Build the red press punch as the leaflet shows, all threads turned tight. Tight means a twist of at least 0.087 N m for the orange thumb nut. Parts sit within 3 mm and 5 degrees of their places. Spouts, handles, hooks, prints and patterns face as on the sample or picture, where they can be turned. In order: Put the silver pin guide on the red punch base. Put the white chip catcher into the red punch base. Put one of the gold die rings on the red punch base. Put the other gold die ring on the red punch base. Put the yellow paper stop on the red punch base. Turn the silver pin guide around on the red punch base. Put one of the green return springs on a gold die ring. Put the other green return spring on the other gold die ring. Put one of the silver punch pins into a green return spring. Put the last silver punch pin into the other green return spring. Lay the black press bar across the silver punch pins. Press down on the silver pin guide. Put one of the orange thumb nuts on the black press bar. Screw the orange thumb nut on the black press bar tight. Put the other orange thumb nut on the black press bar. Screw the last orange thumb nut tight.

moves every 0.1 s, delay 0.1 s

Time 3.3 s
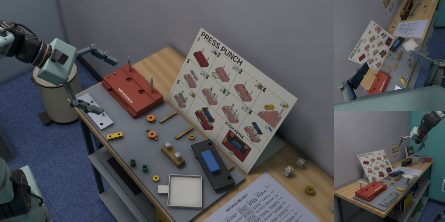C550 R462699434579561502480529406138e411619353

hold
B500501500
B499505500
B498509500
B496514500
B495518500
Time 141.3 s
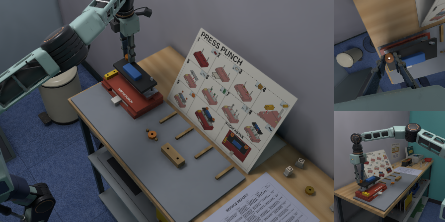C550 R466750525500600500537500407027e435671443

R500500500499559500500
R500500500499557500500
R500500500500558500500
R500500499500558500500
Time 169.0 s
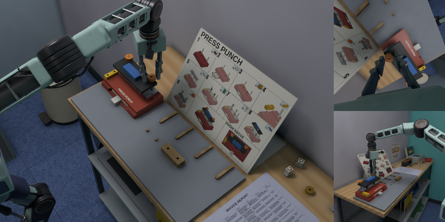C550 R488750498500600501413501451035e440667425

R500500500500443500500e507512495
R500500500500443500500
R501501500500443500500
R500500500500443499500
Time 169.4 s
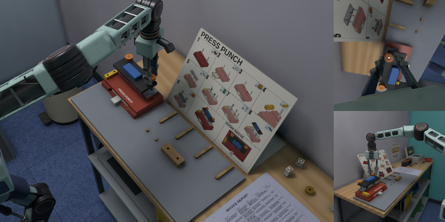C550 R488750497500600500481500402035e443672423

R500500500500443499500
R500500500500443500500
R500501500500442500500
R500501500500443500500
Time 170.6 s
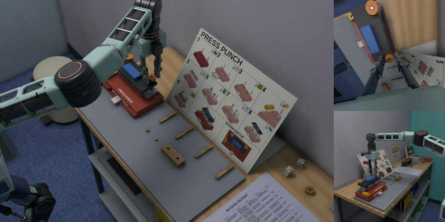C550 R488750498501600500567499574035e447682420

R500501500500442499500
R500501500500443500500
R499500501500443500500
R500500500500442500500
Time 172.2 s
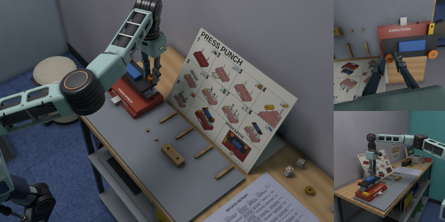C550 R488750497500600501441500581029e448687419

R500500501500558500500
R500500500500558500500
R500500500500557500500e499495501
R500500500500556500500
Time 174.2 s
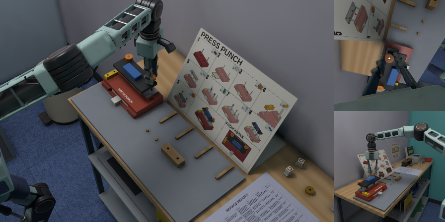C550 R488750498500600500446501416029e441670424

R499500500500557500500e496493503
R499500500500556501500
R499500500500556501500
R499500501500557500500
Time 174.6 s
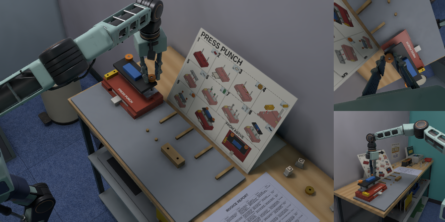C550 R488750498500600501401500486029e439666425

R499500501500554500510
R499500501500534500506
hold
R501499499
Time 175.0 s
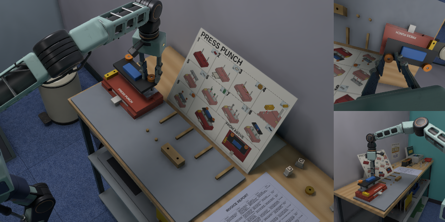C550 R487750498501600501407500537035e437663427

R501499499500496500500
R501500500500476500500
R500500500500454500500
R500500499500445500500
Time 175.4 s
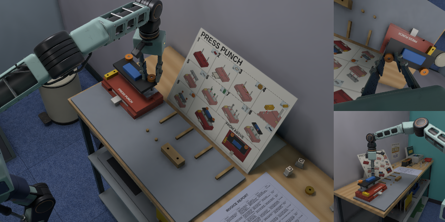C550 R488750498500600501400500502035e438665426

R500500499500443500500
R500500500500443500500
R500501500500442500500e507512495
R500500500500443500500
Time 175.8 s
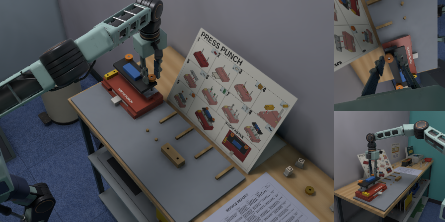C550 R488750498500600501434500425035e441669424

R500500500500443500500
R500500500500442499500
R500500500500443499500
R500500500500443500500
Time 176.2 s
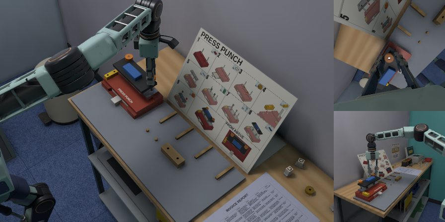C550 R488750498500600500514500401035e443673422

R501500500500443500500e506512497
R501500500500443500500
R500500500500443500500
R500500500500443500500
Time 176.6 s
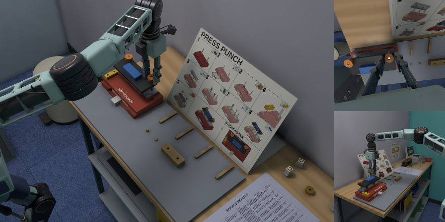C550 R488750498500600500584500446035e445677421

R500501500500442500500
R500500500500443500500
R500500501500442500500
R500500500500442500500
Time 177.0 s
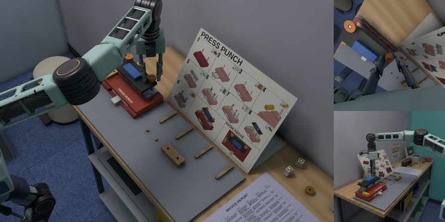C550 R488750498501600500595499530035e446680420

R500500500500443500500e503508497
R500500500500442500500
R500500500500442500500
R500500500500444500500
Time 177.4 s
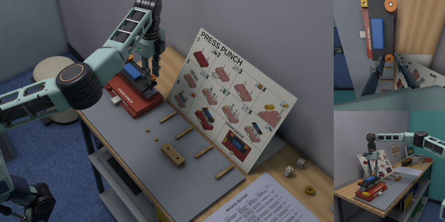C550 R488750498501600500538499592035e447683419

R500500500500444500500e502508498
R499500501500442500500
R500500500500442500500
R500500500500443500500
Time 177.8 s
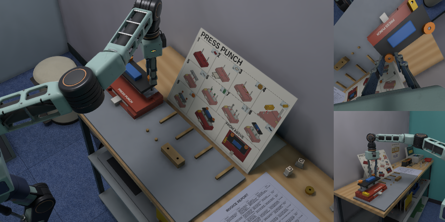C550 R488750498500600501455500589035e448686419

R500500500500447500491
R500500500500467499500
R500500500500488500500
R499500500500498500500
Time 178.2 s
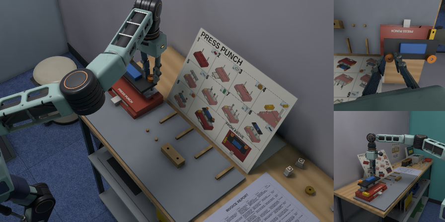C550 R488750498500600501417500555028e449687419

Re501504499
hold
hold
hold
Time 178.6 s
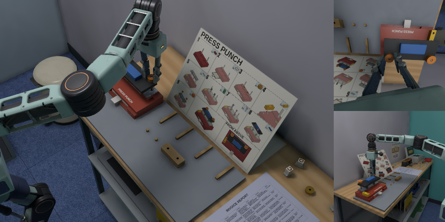C550 R488750497501600501417500556028e449688418

hold
R500500501500524500500
R500500501500548500500
R500500500500556500500
R500500500500556501500
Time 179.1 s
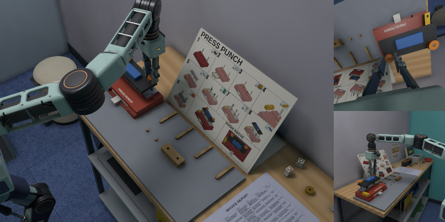C550 R488750498501600500459500591028e448686419

R500500500500557500500
R500500500500557500500e499496500
R500500500500557500500
R500500500500557500500
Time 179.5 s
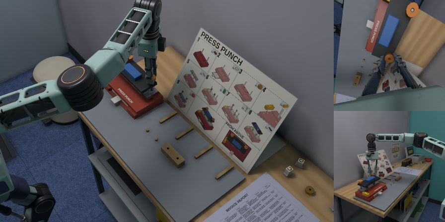C550 R488750498501600500543500590028e448684419

R500500500500556500500
R500500500500558500500
R500500500500557500500
R500500500500556500500e498496501
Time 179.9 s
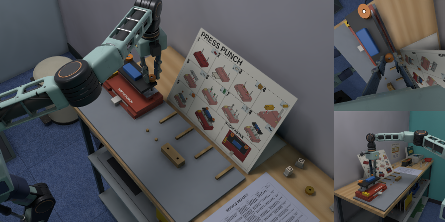C550 R488750498500600500596500526028e446680420

R500500500500557500500
R500500500500558500500
R500500500500558500500
R500500500500557500500
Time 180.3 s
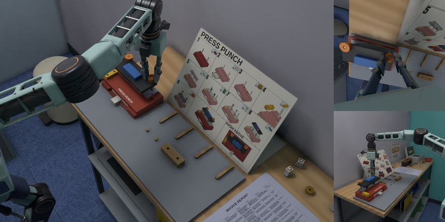C550 R488750498500600500583500444028e445677421

R500500500500556500500
R500500500500557500500
R500500500500557500500e497493502
R500500500500557500500
